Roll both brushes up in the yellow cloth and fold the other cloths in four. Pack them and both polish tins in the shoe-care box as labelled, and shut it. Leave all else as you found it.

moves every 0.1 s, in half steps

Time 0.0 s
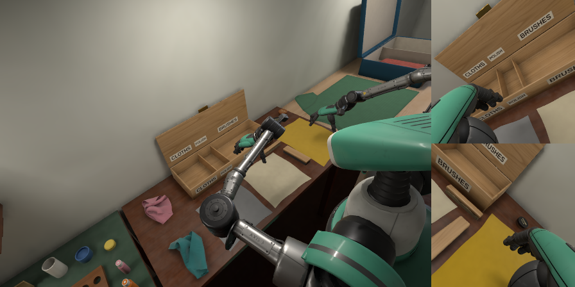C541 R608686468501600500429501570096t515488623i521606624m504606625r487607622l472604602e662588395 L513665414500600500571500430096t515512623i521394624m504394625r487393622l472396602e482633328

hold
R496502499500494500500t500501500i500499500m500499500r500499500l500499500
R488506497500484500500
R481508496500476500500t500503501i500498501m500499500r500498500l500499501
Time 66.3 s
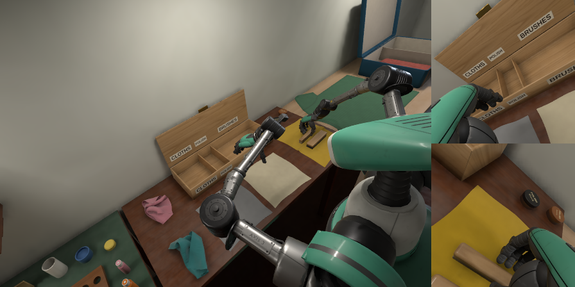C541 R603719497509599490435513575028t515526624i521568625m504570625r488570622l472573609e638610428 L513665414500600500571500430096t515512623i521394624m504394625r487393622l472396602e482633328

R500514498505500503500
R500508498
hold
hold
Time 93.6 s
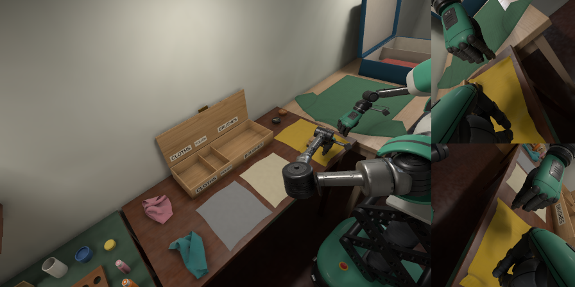C541 R645712477494599510414500448000t509545622i520546624m507544571r490540563l479539557e748652472 L608712451492599508431500428000t515463625i517442627m506458576r490460563l479460556e545650364

Ri500505502m500500501r500500501l500500501 Lt501541502i503454499m497459553r497473557l500494541
Rt504499500i501504501 Lt501540498i504463498m498445542r496441555l495462551
Rt503499500m499500500 Lt501528495i504478496m499453519r498434531l491433532
Rt503500500i501502501m500500499r500500499l500501499 Li502490497l493444509
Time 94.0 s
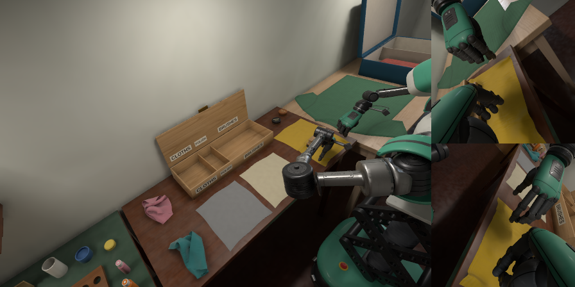C541 R645712477494599510414500448000t509545621i520547624m506544572r490540564l479539558e748652472 L608712451492599508431500428092t515509624i521399626m504404626r487403623l474415609e545650364

Rm500500497r500501498l500501498 L500498500t500507498m500486500l497471495
Lr501495499l500492497
Ri500502501r500500498 Lr500498500l500496498
Rt500488503i500514503m499499509r500498503 Lt500499500
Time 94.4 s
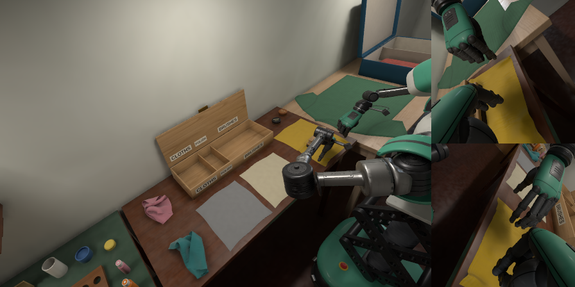C541 R645712477494599510414500448000t509545621i521548625m506544569r490541562l478540556e748652472 L608712451492599508431500428096t515513623i521397625m504394626r488393622l472397603e545650364

Rt501471505i502534504m499505531r500496520l503494509 Ll500498499
Rt497454503i504549501m498538552r497520552l501503537
Rt503453499i503547497m499562545r497557556l496533552
Rt504467496i501530495m500555524r496568537l492564538
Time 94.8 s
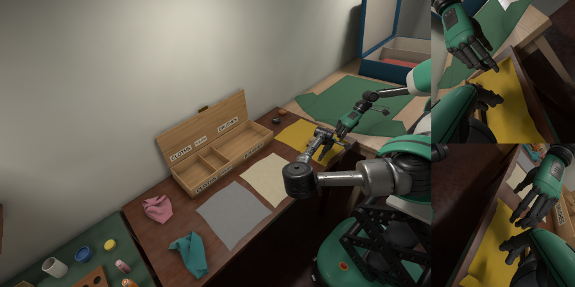C541 R645712477494599510414500448080t510497625i524598627m505587625r487572621l479553603e748652472 L608712451492599508431500428096t515512623i521397625m504394626r487393622l472396602e545650364

Ri499514496m498530504r500549509l493561511
Rm499511499r501518499l496531496
Ri499502499r501506499l499511495
Rt501502501i499499501m500500499r500501499l499504498 L500500500t500498501i500499500m500502500r500502500l500501501
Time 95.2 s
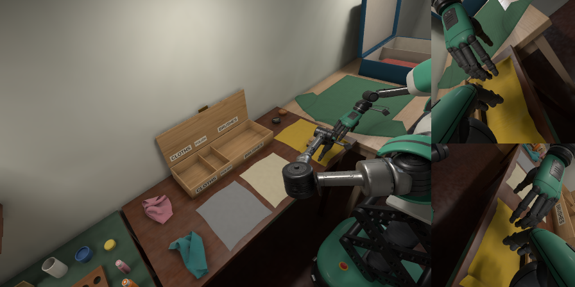C541 R645712477494599510414500448096t513487622i522605624m504606625r488605622l473600604e748652472 L608712451492599508431500428096t515512623i521397625m504394626r487393622l472396602e545650364

R500500498t501502501m500498500l500502499
R501502496498500500500t501505502i499497501r500499500l500501500 L500502498498500498500t500496501i500501500r500502500l500502501
R501504496496502499500t501507502i499497501r500497500l500499501 L503504497m500499499r500503500l500502501
R501504496496502499500t501511503i499494502m500498501r500493500l500497502 L503504497498498498500t500492502i500503501m500501500r500506500l500504502
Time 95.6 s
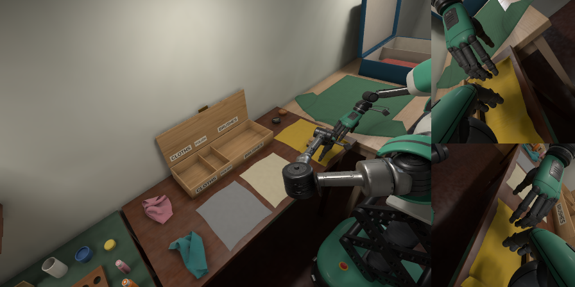C541 R645713477494599509414499449095t515493625i521602625m504604625r488603622l472602604e748653472 L608713450493599507431500427096t515508624i521398625m504395625r487397622l472398604e545651364

R499504494496502499500t501502500i500495500m500495500r500495500l500499501 L503504497498498498500t500497500i500503500r500502500l500499499
R500504492497502497500t500502500i500497500m500493500r500495500l500496502 L503502497497498495500t500495500i500505500m500507500r500505500l500502501
R499504494497502497500t500500499i500497499m500496500r500495500l500496502 L503504497m500510500r500505500l500504502
R501502494496502499500t500504499i500497498m500495500r500495500l500496502 L502504498497500497500t500496500i500504500m500511500r500507500
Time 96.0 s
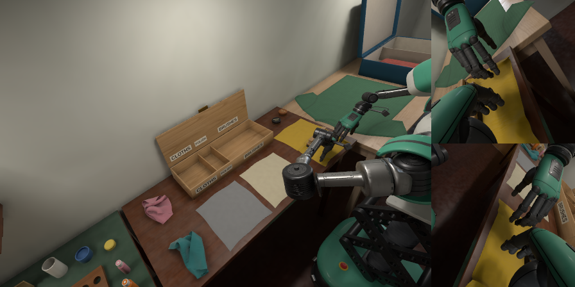C541 R646714475496600506413500450085t515497625i521595627m504598626r488597622l472597606e748653472 L608713450495600506432501427085t515502624i521403625m504401625r487402622l472401605e545651363

R501504494496502499500t500503499i500497498m500495500r500495500l500496502 L503504497497500497500t500495500i500505500m500505500l500504502
R502504492496502499500t500505500i500493499m500493500r500495500l500496502 L503504497497498495500t500495500i500507500m500505500r500505500l501506503
R499504494496500499500t500505500i500496500r500495500l500496502 L503504497t500495500i500504500m500505500r500505500l501508503
R499504494496500499500t500506500i500495500m500494500r500495500l500495501 L503504497498498498500t500495500i500504500m500507500r500505500l501509502
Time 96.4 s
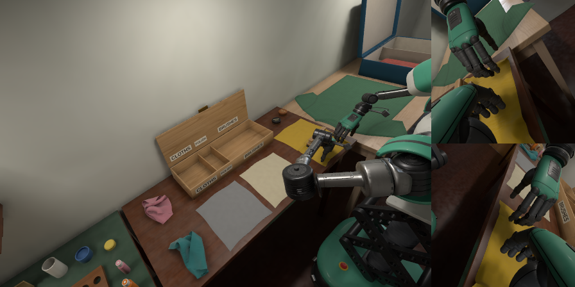C541 R646715474496600503413499451072t515503624i521588625m504591626r488590622l472591609e748654472 L609714449497600504433501426071t515496624i521410626m504410625r488410622l473410609e545652363

R499506494497502497500i500495500m500495500r500495500l500495501 L503506497497500497500t500495500i500504500r500505500l500507501
R501506494497502497500t500505500m500495500r500495500l500494500 L503506497497500495500t500496500i500507500m500505500r500505500l500505500
R501506494496502499500t500505500i500495500m500495500r500495500l500495500 L502506498t500496500i500504500m500505500r500505500l500503500
R501506494496502499500t500505500i500495500m500495500r500495500l500495500 L502504498498498498500t500496500i500504500m500505500r500505500l500504500
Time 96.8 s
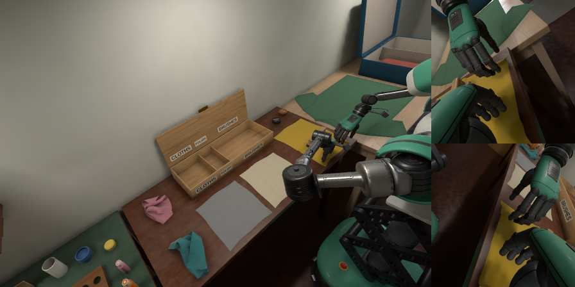C541 R646716473498600501412498452060t515509624i521583625m504584626r488583622l472584609e748654472 L610716449500600502433502426060t515491624i521416626m504417626r488416622l473417609e545653363

R501506496t500505500i500495500m500495500r500495500l500497500 L502506498t500496500i500504500m500505500r500505500
R500506498498500500500t500505500i500496500m500495500r500496500l500497500 L502506498t500496500i500504500m500504500r500505500
R500506498498500500500t500504500m500496500 L500506498498500498500t500496500i500505500m500503500l500501500
R500508498t500504500i500498500m500498500 L500506498t500499500i500501500m500501500
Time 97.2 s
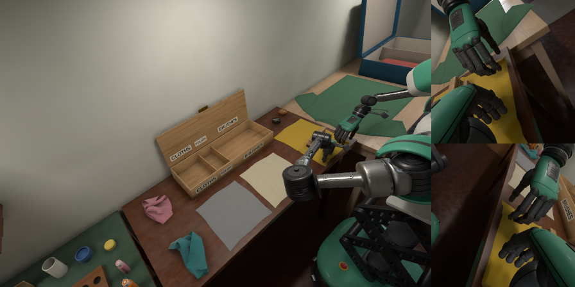C541 R646717472498600499412498453050t515514624i521578625m504579626r488579622l472581609e747655472 L610717448501600501433501425051t515487624i521420626m504421626r488421622l473419609e546653363

R500510498t500511499i500493499m500497499 L500508498t500492499i500504499m500503499
R500510500t500501500i500499500m500499500 L500512500t500498500i500501500m500501500
R500512500i500501500 L500512500t500495500i500503500m500502500
R500514500 L500514500t500502500i501500500m500499500
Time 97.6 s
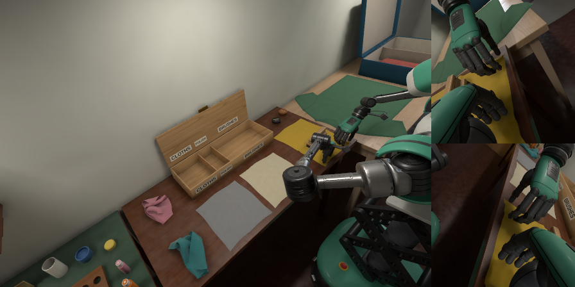C541 R646720472498600499412498453045t515517624i521576625m504578626r488579622l472580609e747656472 L610719448501600501433502425044t515482624i521423625m504423625r488421622l473419609e546654363

R500514500i500502500 L500514500t500501500
R500514500 L500514500i500499500
R500512500 L500510500
R500510500 L500510498
